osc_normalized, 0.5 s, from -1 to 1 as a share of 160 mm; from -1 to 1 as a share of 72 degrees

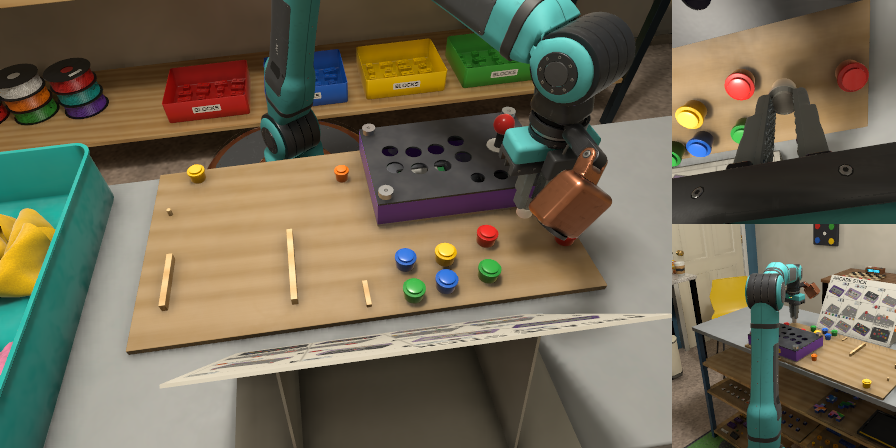R 763 141 104, 1 0 -100, 33 94 0, 17. Camera 1074 -308 610, -61 25 -75, 45 89 -6

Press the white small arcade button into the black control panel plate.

[-0.404, 0.128, 0.041, -0.004, 0.003, 0.000, 0.87]
